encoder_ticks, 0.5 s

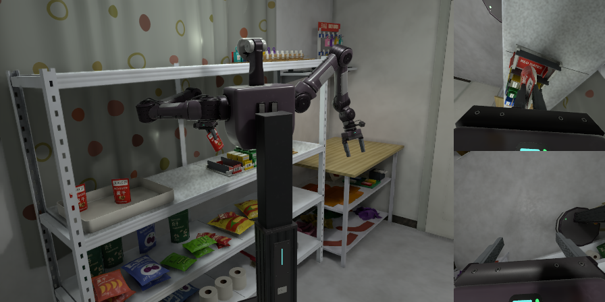R joints 9 137 -75 119 -38 14 78, 73 -592 126, -29 -10 -95, -20 98 -4, 110. L joints 86 58 -76 127 -73 4 -75, 421 99 225, 17 -42 -89, 83 55 -10, 12. Torso joints 934. Base. Camera -1351 656 633, 91 -32 -26, -35 -94 -5
2153,3604,1192,3400,1619,2212,2934,110,3027,2712,1188,3493,1214,2096,1199,12,934,0,0,2048

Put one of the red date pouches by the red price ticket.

2154,3598,1191,3398,1619,2207,2935,110,3108,2456,1026,3399,1233,2036,1172,11,937,0,0,2048
